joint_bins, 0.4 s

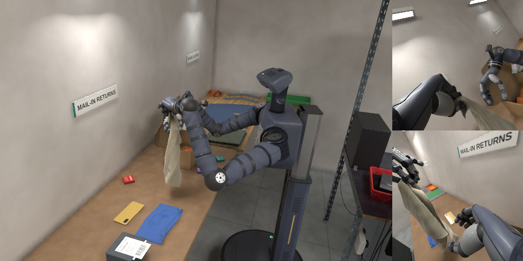R joints 55 14 -21 95 68 -86 44, 565 0 1123, -28 72 -64, 93 36 0, 43, tips 15 18 124, 21 76 126, 4 76 126, -13 76 122, -28 79 109. L joints 73 41 -29 103 83 -69 2, 566 123 1257, 36 -44 -82, -52 64 -57, 0, tips 16 -37 125, 22 -49 125, 5 -46 124, -12 -47 122, -28 -88 110. Torso joints 675. Base. Camera 305 1367 1742, 10 -91 -41, -99 -12 3

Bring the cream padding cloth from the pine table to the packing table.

114 128 123 144 105 139 147 115 128 128 128 128 128 128 128 128 128 128 128 128 128 128 128 135 133 121 148 95 123 172 0 128 128 128 128 128 128 128 128 128 128 128 128 128 128 128 128 128 128 128
